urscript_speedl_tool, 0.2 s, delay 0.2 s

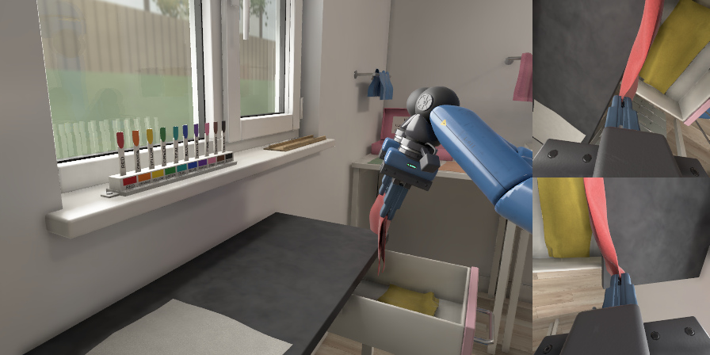R 297 240 893, -30 95 8, -91 -31 26, 2. L 248 239 722, -31 95 8, 91 32 -26, 2. Base. Camera 1163, 0 23 97, 100 0 0

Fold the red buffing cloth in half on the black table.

speedl(in_tool([-0.034, 0.102, 0.032, 0.13, -0.04, 0.11]), a=5) # right
rq_move(255) # right
speedl(in_tool([0.034, -0.125, 0.037, -0.15, 0.04, 0.12]), a=5) # left
rq_move(255) # left
set_base([0.000, 0.000, 0.00])
